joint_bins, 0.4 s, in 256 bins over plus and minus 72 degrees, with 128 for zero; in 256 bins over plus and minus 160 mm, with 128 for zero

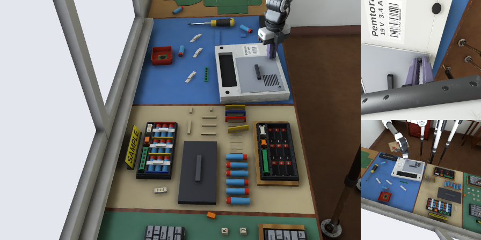R joints 37 98 -99 132 -91 78 -64, 555 167 813, 1 0 -100, -37 -93 -1, 8. Torso joints 587. Base. Camera -135 1232 1679, 56 -46 -69, -69 -72 -8

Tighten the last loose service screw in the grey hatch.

128 127 128 128 127 129 220 0 128 128 128 128
